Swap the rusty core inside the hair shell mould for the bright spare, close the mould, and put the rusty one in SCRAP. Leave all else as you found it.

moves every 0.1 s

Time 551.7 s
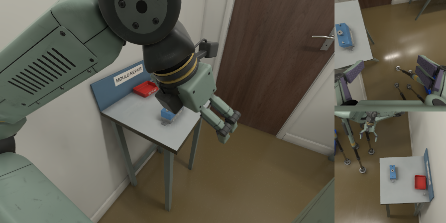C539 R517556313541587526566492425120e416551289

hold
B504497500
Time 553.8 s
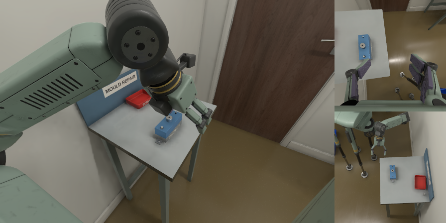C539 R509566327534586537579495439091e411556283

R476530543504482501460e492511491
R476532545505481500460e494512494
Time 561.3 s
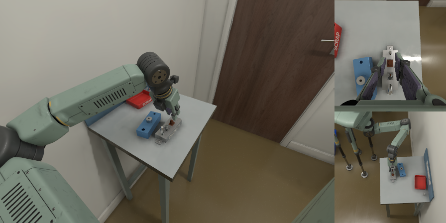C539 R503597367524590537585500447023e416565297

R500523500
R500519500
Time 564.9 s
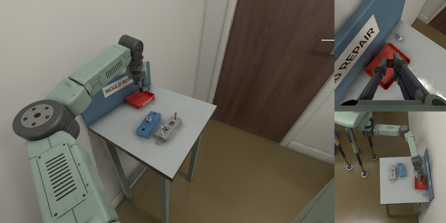C539 R464597420498590543600500506015e431562312

hold
R500500500
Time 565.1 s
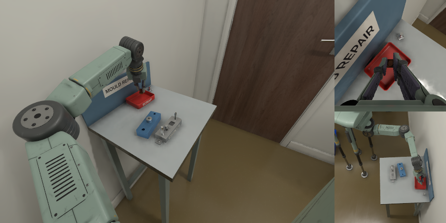C539 R464597420497590543600500506015e431562312

hold
R500501500
R500505500e498507500
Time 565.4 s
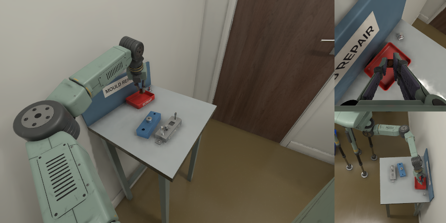C539 R464597420497590543600500506015e431562313

R500511500
R501518500
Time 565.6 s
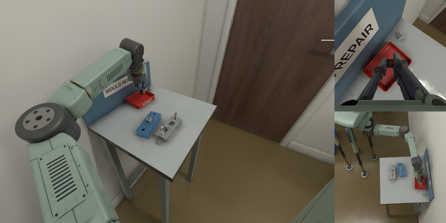C539 R464600420498590543600500506015e431564313

R501521500
R501518500
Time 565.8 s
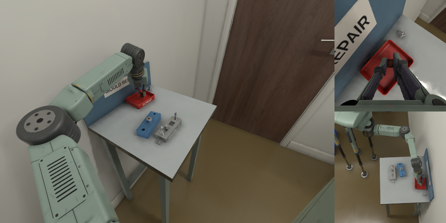C539 R464604420497590543600500507015e430566313

R500512500
R500506500
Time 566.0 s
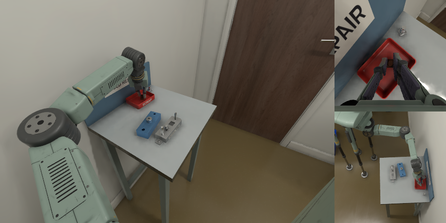C539 R464607420497590543600500507015e429568313

R500503500500500500513
hold
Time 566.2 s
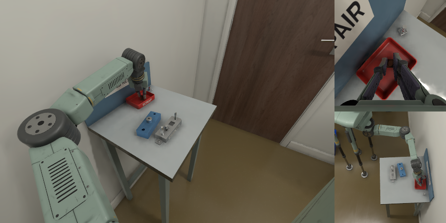C539 R464608420497590543600500506015e429568313

hold
R500499500
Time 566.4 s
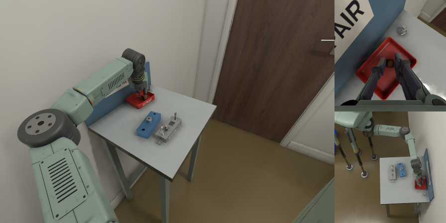C539 R464608420497590543600500507027e429568313

hold
hold
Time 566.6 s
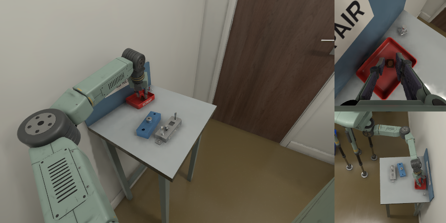C539 R464607420497590543600500507028e429568313

hold
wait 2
R500497500
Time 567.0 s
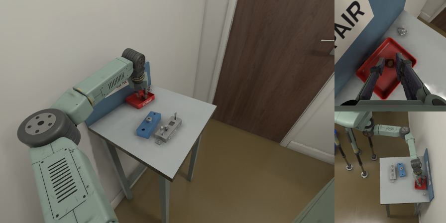C539 R464607420497590543600500507028e429568313

R500493500
R501486500
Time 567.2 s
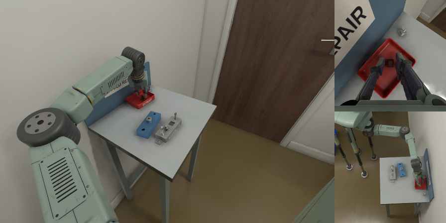C539 R464606420497590543600500507028e429567313

R501483501
R504483510500496500500
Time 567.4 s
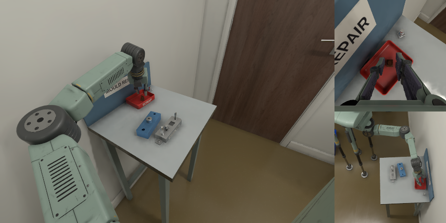C539 R464602421497590543600500507028e430566313

R507487522500492500500
R513494536501488500500
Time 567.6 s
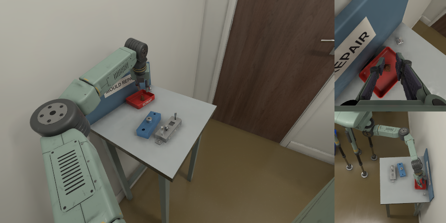C539 R466599427495590543599499514028e435564317

R515499543501486501500
R515502540501488501500
